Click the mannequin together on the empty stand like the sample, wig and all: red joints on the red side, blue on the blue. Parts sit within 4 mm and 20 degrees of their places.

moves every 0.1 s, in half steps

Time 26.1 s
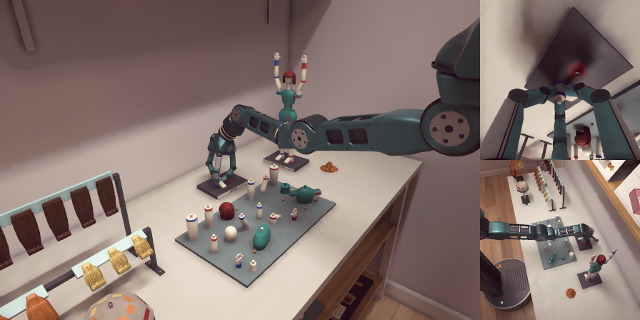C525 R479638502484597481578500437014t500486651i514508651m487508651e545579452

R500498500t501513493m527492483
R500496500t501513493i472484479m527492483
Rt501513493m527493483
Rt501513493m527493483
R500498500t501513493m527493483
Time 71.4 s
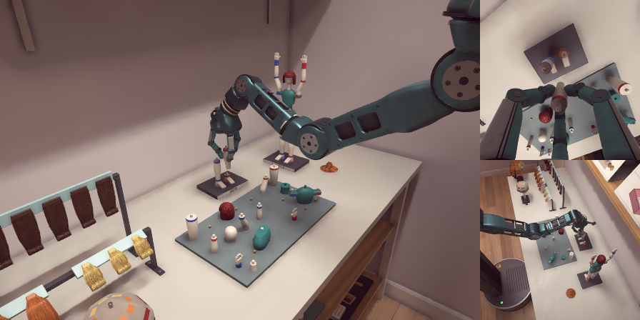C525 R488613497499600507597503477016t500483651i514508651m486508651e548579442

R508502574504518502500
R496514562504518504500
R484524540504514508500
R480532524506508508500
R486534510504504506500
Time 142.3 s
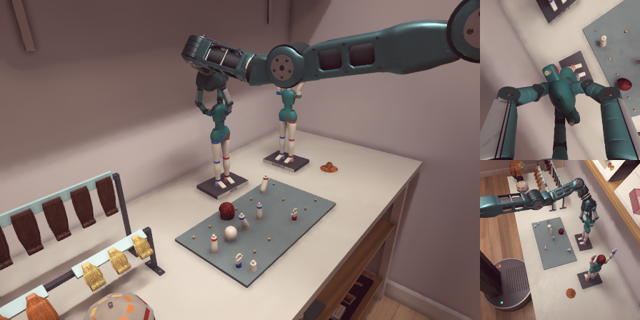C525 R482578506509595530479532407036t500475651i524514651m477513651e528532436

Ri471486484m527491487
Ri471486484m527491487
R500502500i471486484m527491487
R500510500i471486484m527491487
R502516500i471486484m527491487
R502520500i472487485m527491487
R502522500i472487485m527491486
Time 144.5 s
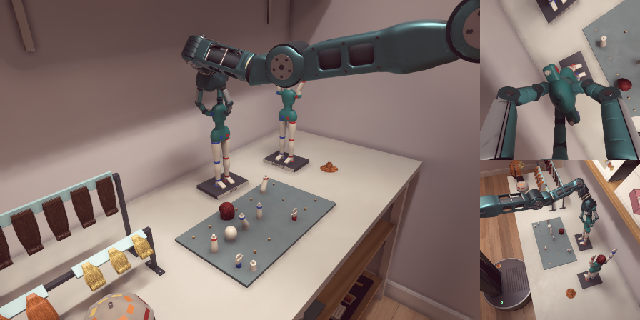C525 R482578506510595530479532407039t500474651i526515652m476514652e528532436

Rt500499500i501501500m499501500
Rt500498499i501500499m499501499
Rt500497499i501501499m498501499
Rt500492501i506503500m493504500
Rt500492501m492504501
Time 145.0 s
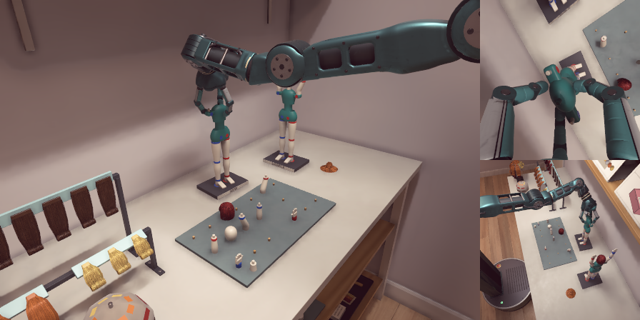C525 R482578506510595530479532407049t500468651i529517652m472516651e528532436

Rt500493501
Rt500496501
R500496500
R500488500
R500476500
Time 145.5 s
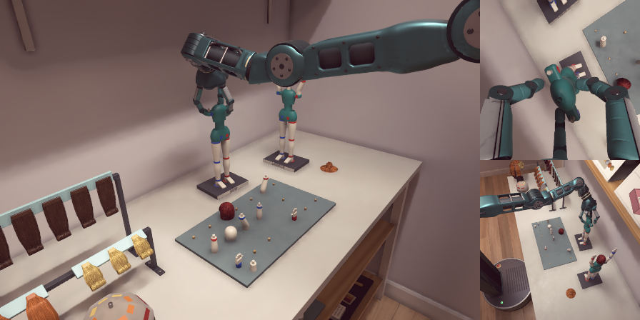C525 R482576506510595530479532407058t500462652i532519652m467519652e528531436

R500470500
R500464500
R502458502
R498456490500500498500
R494460470500500496500
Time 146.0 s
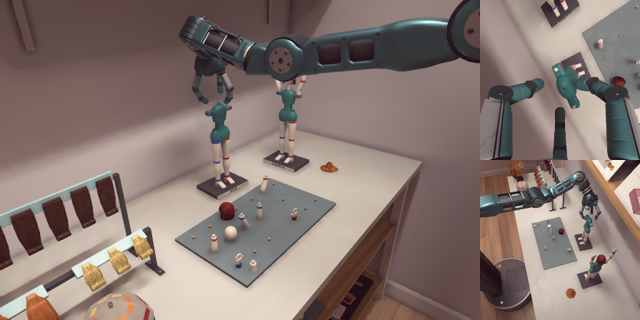C525 R481566505510595530480532407058t500462652i532519652m467519652e527529436

R490470440498500494500
R491486416496500490500
R495508400494500488500
R501528398492498490500
R509546400490498492500
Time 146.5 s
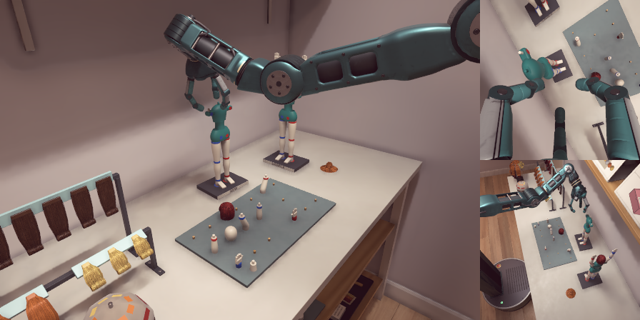C525 R480567482517595526483529406058t500462652i532519652m467519652e524538425

R515560402490498492500
R519568402490496494500
R521574402490496496500
R523576402490494498500
R525578402490494500500
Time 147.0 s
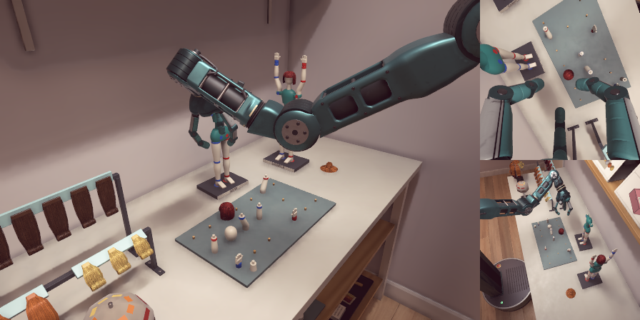C525 R485585456519596519488522403058t500462652i532519652m467519652e529558412

R529580404490492502500
R531580406490490504500
R531580406490488506500
R531578408490488508500
R533576410490490508500
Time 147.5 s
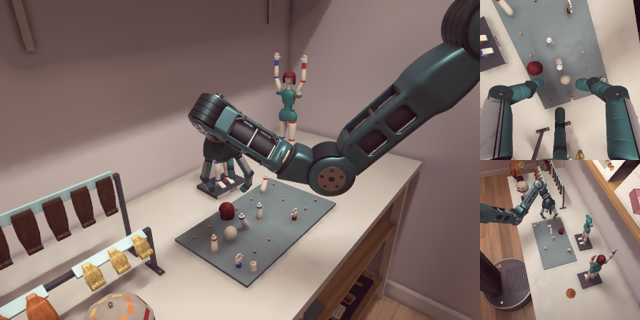C525 R493606431512598513496513401058t500462652i532519652m467519652e543577399

R535574412490490508500
R537570414490490510500
R539568418488492510500
R537566422488496508500
R534562432488498508500
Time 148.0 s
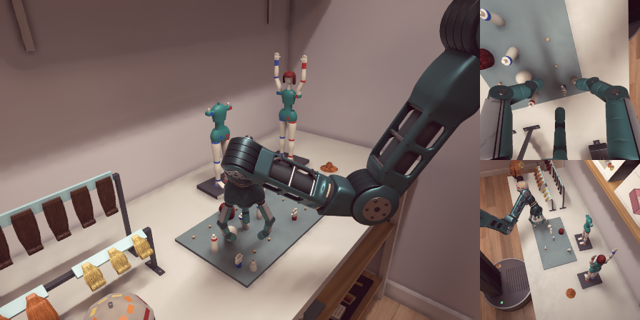C525 R502624409503600505502505400058t500462652i532519652m467519652e562589390

R526554448490498506500
R518546466492500504500
R510538482
R504530494
R500518500
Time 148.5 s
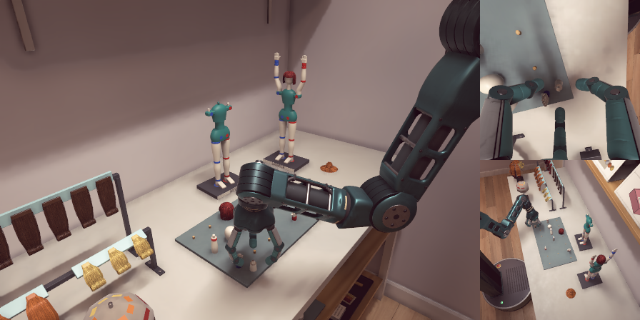C525 R506635402500600500502500400058t500462652i532519652m467519652e570592389

R500508502
hold
hold
R498504502t500503500i498499500m502499500
R496510502t500508500i493496500m507496500
R496512502t500512500i490494500m510494500
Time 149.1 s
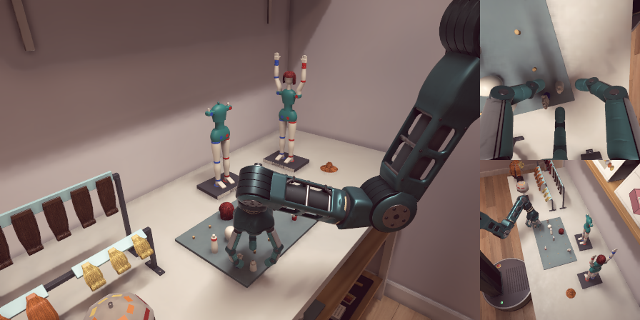C525 R505636403501600500502500400053t500466652i530517652m469518652e570592389

R498512500t500510500i491495500m510494500
R500516500t500505498i494496498m506496498
R502520500t500501500i499500500m501500500
R500520500t500502500i498499500m502499500
R500518500t500510497i489494496m511494496
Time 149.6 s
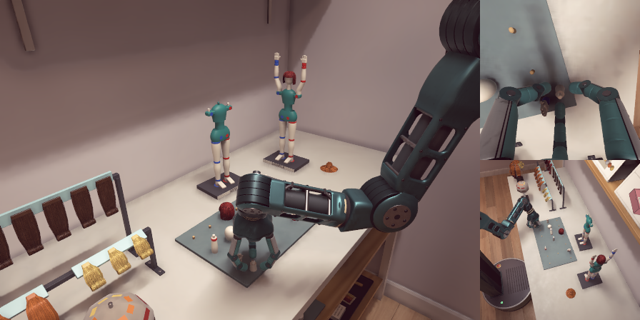C525 R505641403500600500502500400034t500475652i522513652m478513652e570592389

R500510500t500500501i500500501m500500501
Rt500503499i496498499m504498499
Rt500495502i505503502m495503502
Ri503502501m497502501
R500500500t500500501i500500501m500500501
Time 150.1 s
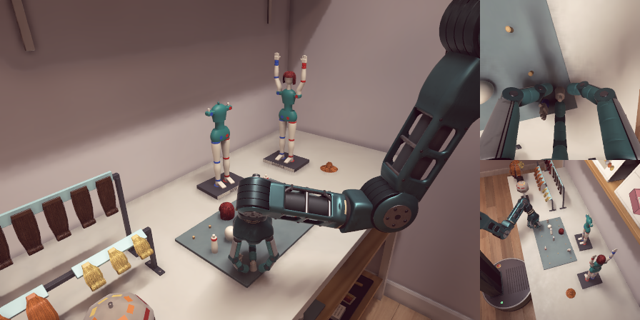C525 R505642403500600500502500400029t500477652i520511652m480511651e571592389

Rt500508501i494496501m506496501
Rt500512500i491495500m509495500
Rt500511500i491495500m510494500
Rt500506497i492496496m508496496
Rt500512493i484491490m516491490
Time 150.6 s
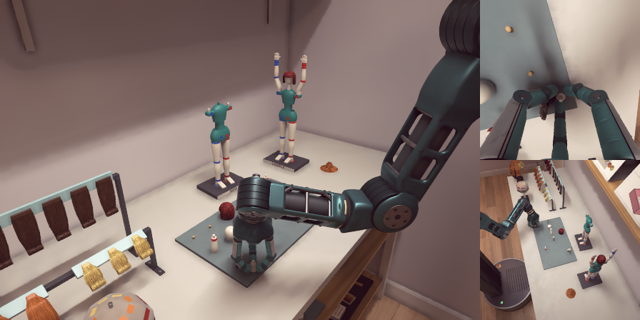C525 R505642403500600500502500400012t500487653i513507653m487507653e571592389

R500498500t500519488i475486482m524486482
R500484500t500519489m524486483
R500468502t500519489i475486482m525486482
R496450508
R492436518500498498500
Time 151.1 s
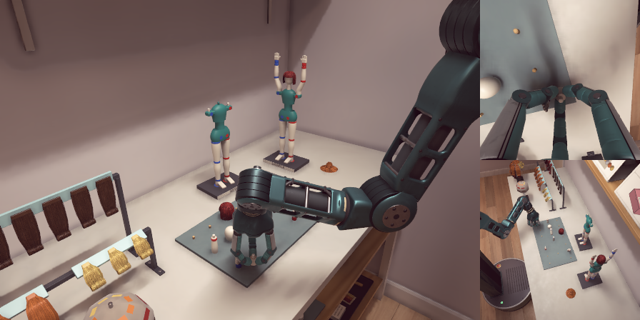C525 R505636403500600500502500400009t500488651i512507651m488507651e570592389

R482424544500498494500
R470418572500498492500
R463418592500496490500
R461424598500494492500
R461426600500494494500
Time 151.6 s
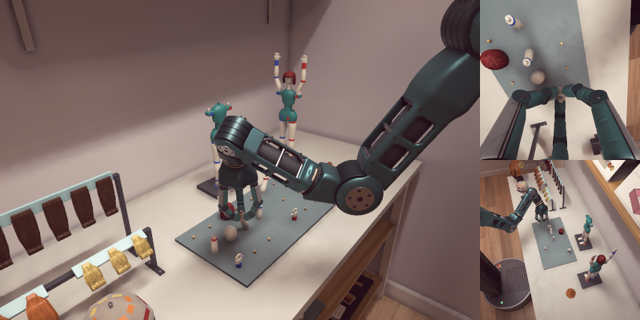C525 R498616422507600500505499400009t500488651i512507651m488507651e555585396

R463428602500494496500
R465428606498492496500
R469430604498490498500
R469430604498490500500
R471428606500488500500
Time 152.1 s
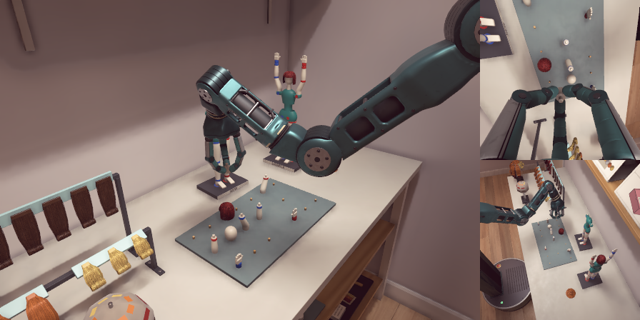C525 R489597449510599498513497401009t500488651i512507651m489507651e540571412

R473428606500488500500
R477428604500486502500
R479428606500486504500
R483428606500484504500
R485426608500484506500
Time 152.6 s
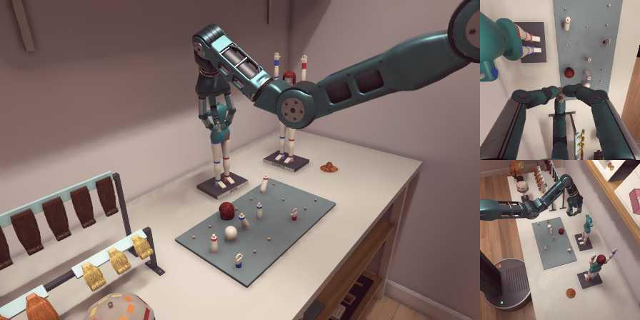C525 R484580474509600498524496403009t500488651i512507651m489507651e532550430

R487430606502482508500
R493434604504482510500
R499442598504482510500
R503458576502486510500
R504478552500490508500
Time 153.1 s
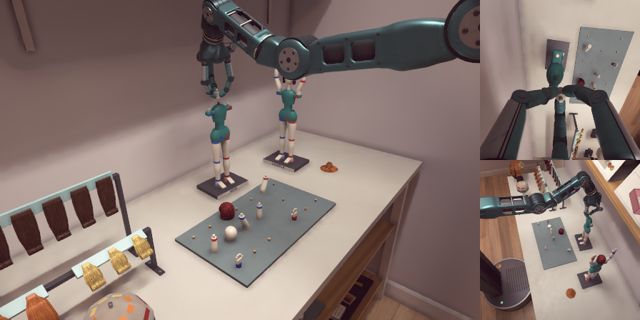C525 R482562502503600500540499408009t500488651i512507651m489507651e534529445

R502504526
R500520508
R498522498
hold
hold
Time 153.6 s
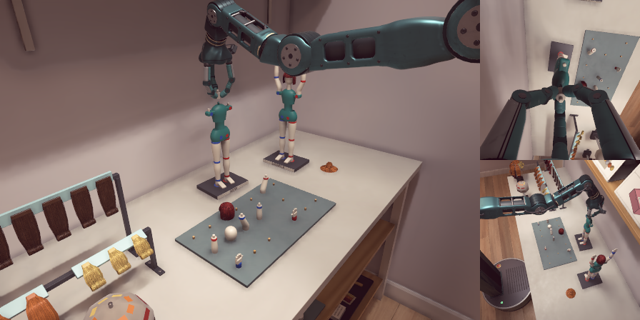C525 R482565506501600500542500409009t500488651i512507651m489507651e535528447

Ri475485481
hold
R500504502496500500500
R500510502494500498500
R502510502494500500500
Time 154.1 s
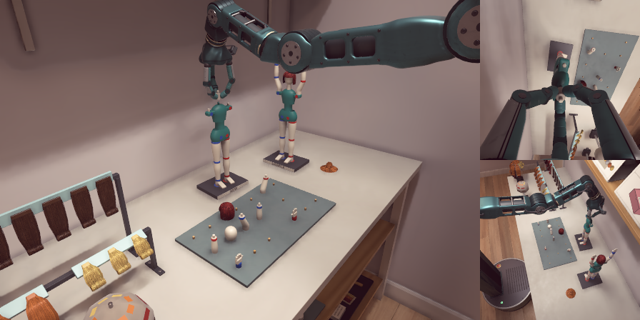C525 R482566506501600498542498409009t500488651i511507651m488507651e535526448

R502510500
R500510500500500500500
R500508500
R500506500
R500508500
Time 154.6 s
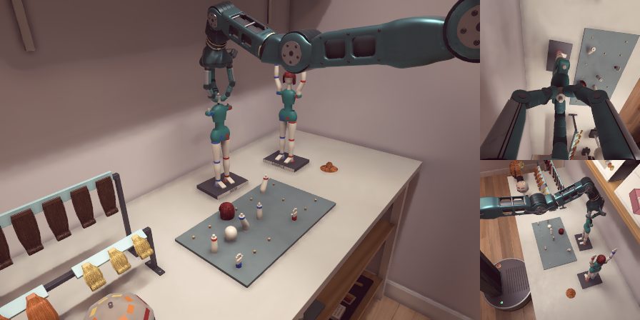C525 R482568506501600497542497409009t500488651i511507651m488507651e536527448

hold
hold
hold
R500508500
R500516500
